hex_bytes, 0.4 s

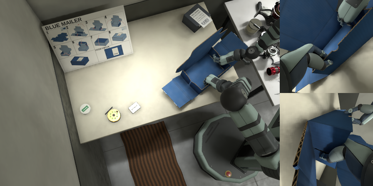R 429 1255 581, -44 70 56, -78 1 -62, 0, tips 14 29 105, 17 39 104, 4 39 102, -10 40 101. L 370 1227 417, -4 100 4, 65 5 -76, 0, tips 13 -31 104, 17 -40 105, 4 -41 104, -9 -41 102. Base. Camera 1291, -1 96 28, 100 1 0

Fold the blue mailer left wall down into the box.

7DF8067F6800779838FFB8077BF8287FA82681B800800800800800800800800800800800800FFF7AA9D991A8116FC89B8007A78307FE760861800800800
